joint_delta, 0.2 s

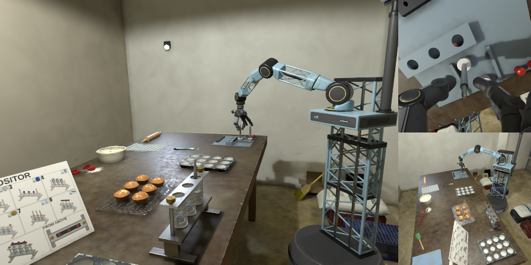R joints 58 65 -30 66 33 56 68, 305 -815 134, 0 0 -100, -94 -35 0, 30, tips 0 -27 175, 30 122 159, 0 26 178, -30 125 157. Torso joints 720. Base. Camera 1403 1227 566, -32 -93 -20, -94 33 -3

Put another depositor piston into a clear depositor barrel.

R500500500500500500500491t500504501i500503498m500494500 B500500500
